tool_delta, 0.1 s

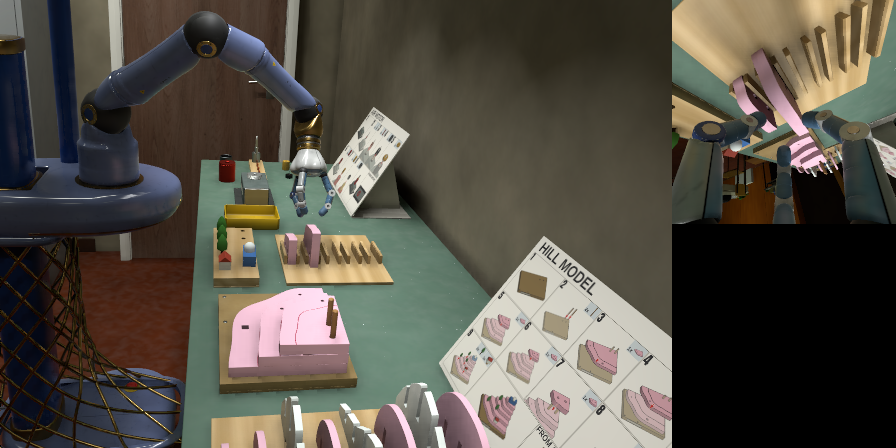R -22 492 1334, 9 88 -47, 64 -41 -65, 47, tips 0 -31 147, 27 16 147, -27 16 147. Base. Camera 617, 3 36 93, 100 -9 0

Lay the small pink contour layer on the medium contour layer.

R500501521500500500501t500500500i500500500m500500500 B500500500
